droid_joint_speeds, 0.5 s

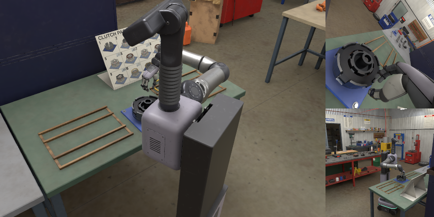R joints 130 101 53 101 -62 -81 -70, 370 -365 109, 0 0 -100, 34 94 0, 25, tips 13 21 105, 20 58 105, 5 58 105, -8 34 55. Torso joints 778. Base. Camera -307 620 928, 41 -67 -62, -84 -54 2

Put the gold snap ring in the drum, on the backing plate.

[-0.32, -0.61, -0.35, -1.11, 0.67, 0.05, -0.88, 0.78, 0.001, 0.011, -0.004, 0.001, -0.008, -0.001, 0.000, -0.007, -0.001, 0.000, 0.000, 0.000, 0.000, 0.000, 0.000, 0.000]
